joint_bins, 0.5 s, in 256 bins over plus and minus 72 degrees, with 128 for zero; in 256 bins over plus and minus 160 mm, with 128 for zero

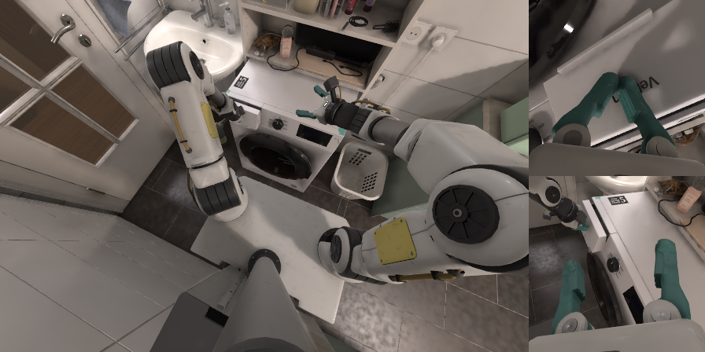R joints -13 1 5 132 -75 -41 23, 423 67 1088, 44 81 -39, 87 -28 41, 72. L joints 44 46 17 114 -2 -7 -77, 474 376 810, 50 10 -86, 58 70 42, 0. Torso joints 636. Camera -7 25 1512, 33 15 -93, 41 -91 0

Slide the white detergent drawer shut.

128 128 128 128 128 128 128 255 125 130 126 123 129 130 129 0 128
